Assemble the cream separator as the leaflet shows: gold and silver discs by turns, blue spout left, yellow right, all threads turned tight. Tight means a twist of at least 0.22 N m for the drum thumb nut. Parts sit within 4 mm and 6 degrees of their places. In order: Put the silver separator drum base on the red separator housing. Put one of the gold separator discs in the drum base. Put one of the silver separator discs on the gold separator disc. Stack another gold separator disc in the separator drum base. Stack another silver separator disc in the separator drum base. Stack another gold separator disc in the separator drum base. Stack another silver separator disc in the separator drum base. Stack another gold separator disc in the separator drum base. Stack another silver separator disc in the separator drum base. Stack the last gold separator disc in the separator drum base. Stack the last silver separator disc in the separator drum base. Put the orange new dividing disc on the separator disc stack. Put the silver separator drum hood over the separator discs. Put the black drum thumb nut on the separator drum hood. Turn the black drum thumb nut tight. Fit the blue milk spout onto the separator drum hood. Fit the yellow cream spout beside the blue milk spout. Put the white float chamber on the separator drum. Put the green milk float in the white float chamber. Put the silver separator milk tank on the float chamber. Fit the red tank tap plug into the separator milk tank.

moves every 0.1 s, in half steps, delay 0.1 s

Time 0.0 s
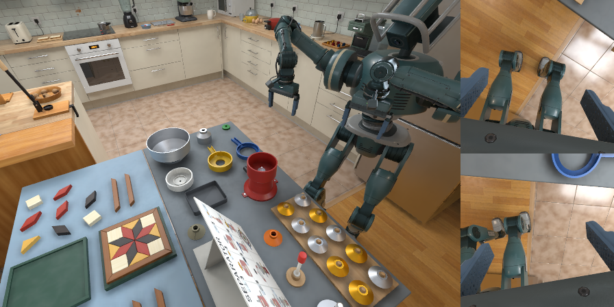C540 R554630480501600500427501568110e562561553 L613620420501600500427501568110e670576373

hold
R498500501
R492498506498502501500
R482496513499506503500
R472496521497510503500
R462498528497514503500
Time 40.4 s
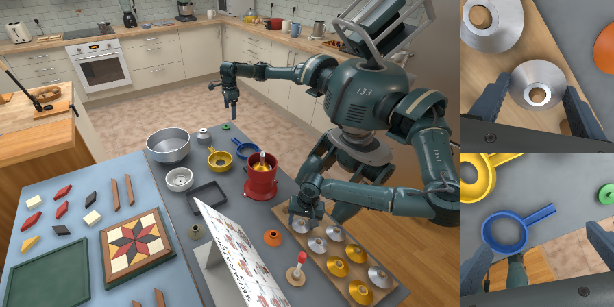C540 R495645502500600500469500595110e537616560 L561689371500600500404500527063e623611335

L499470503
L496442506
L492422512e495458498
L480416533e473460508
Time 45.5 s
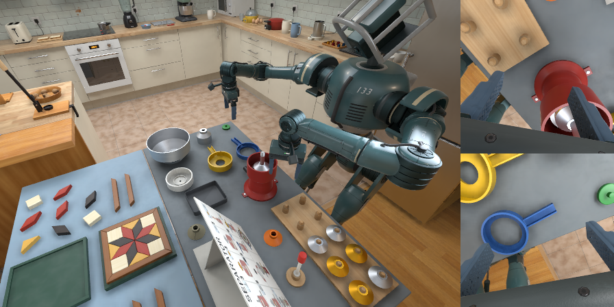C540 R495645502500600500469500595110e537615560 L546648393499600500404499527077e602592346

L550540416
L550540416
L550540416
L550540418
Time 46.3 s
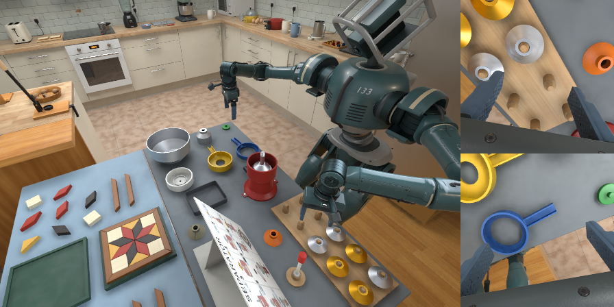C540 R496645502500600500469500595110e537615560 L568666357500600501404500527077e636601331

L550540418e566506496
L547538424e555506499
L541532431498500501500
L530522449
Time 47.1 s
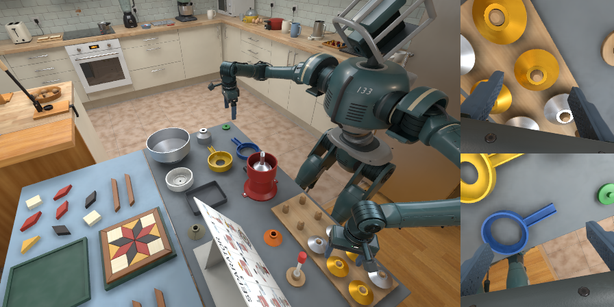C540 R495645502500600500469500595110e537615560 L582677334500600500404500527077e655603331

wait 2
L500508500
L501518502
L501532502
L498540501
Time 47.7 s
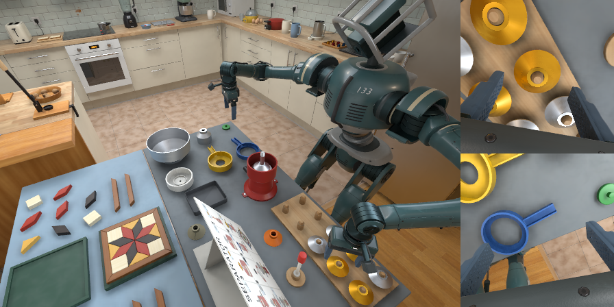C540 R495645502500600500469500595110e537615560 L582679334500600500404500527077e655604331

L500542500
L500534500
L500524500
L500516500500500500480
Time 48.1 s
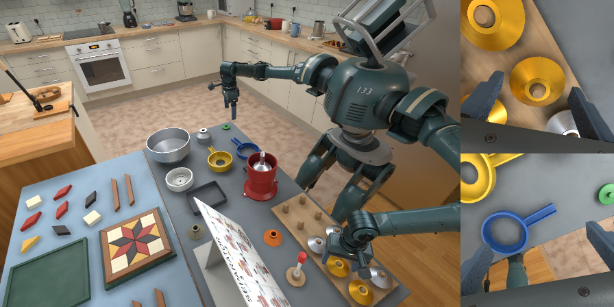C540 R495645502500600500469500595110e537615560 L582687334500600500404500527077e653606331

L500508500
L500504500
hold
hold
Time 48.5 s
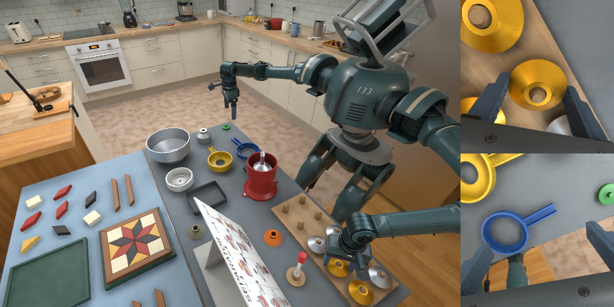C540 R495645502500600500469500595110e537615560 L582689334500600500404500527063e652607331

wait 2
L500490500500500500490
L500474500
L497450503
L494432511
L481430531
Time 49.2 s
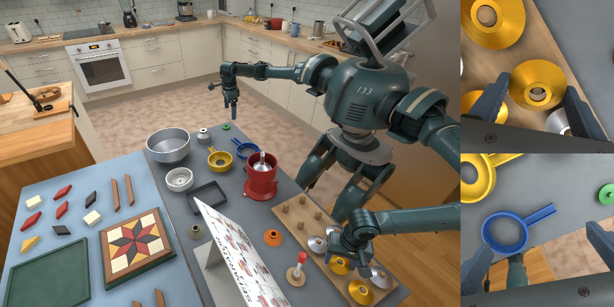C540 R495645502500600500469500595110e537615560 L582683334500600500404500527063e653606331

L469438552
L458450567e451484498
L454458578
L451462582
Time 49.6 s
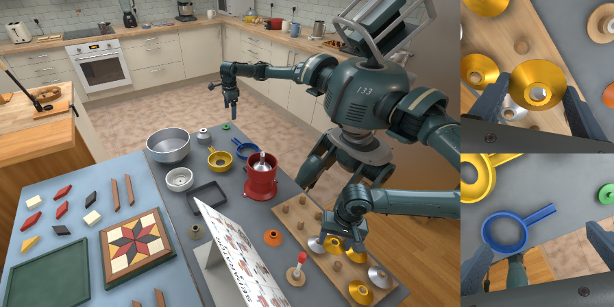C540 R496645502500600500469500595110e537615560 L576670344500600500404500527063e648602330

L450462582
L450462582
L451462582
L451464582
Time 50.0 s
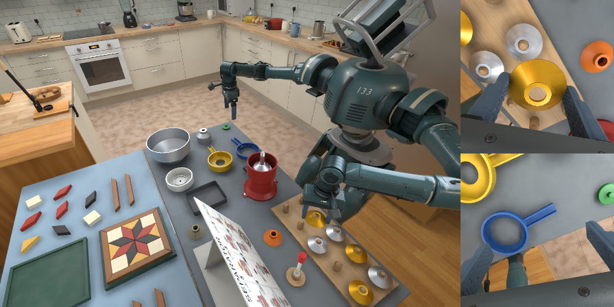C540 R495645502500600500469500595110e537615560 L565661362500600500404500527063e633600332

L451462582e420476528
L451462582
L451462582
L451462580
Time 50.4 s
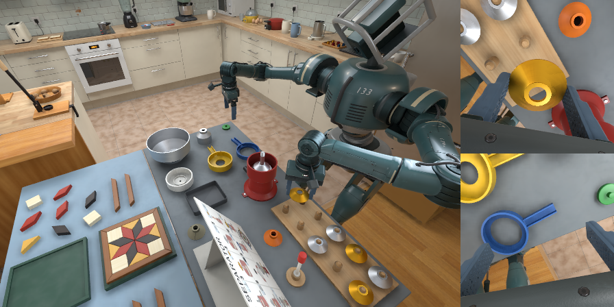C540 R495645502500600500469500595110e537615560 L554653380500600500404500527063e616595337

L451462580
L451462582
L451464582
L450466582
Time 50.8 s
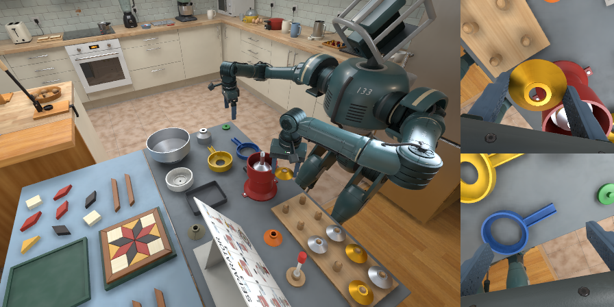C540 R495645502500600500469500595110e537615560 L543645397500600500404500527063e600592348

L450472582
L454486578502500499500
L459502569
L471510548
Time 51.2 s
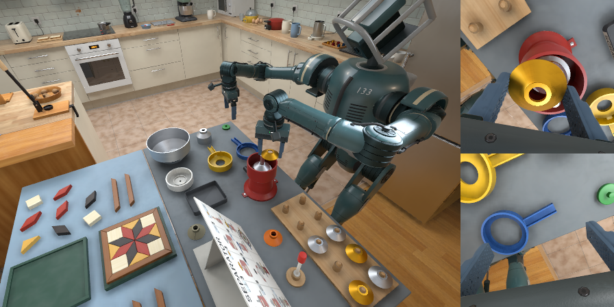C540 R495645502500600500469500595110e537615560 L533639415500600500404500527063e587589363

L482512528
L492508510
hold
L500500500
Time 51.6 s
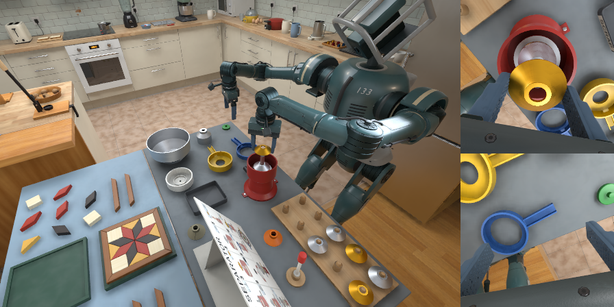C540 R495645502500600500469500595110e537615560 L528641422500600500404500527063e582590370

hold
L500502500
L502512499
L503524501
L503530501
